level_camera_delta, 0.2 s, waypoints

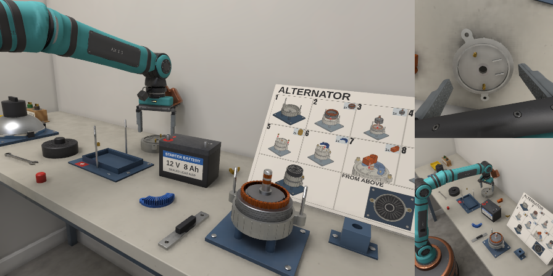R -171 249 901, 0 100 0, -99 0 11, 108. Base. Camera 318, 2 29 96, 100 -5 0

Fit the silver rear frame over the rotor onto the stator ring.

R501505499500499500500 B500500500
